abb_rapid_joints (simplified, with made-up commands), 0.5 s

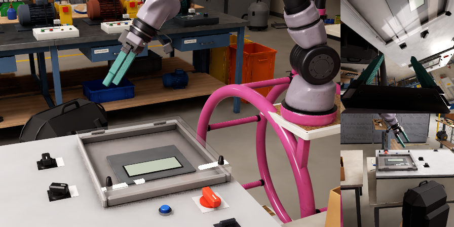R joints 111 21 25 104 -39 31 55, 198 -757 1208, -8 -55 -83, 81 -53 27, 80. Camera 1305 -1081 1583, -85 38 -38, 41 91 0
MoveAbsJ [110.6,20.7,25.4,103.9,-39.3,30.7,54.9], v10, fine, tool0;
g_MoveTo 80.0;

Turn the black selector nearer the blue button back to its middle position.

MoveAbsJ [117.3,32.0,34.6,92.3,-14.0,31.3,66.3], v200, fine, tool0;
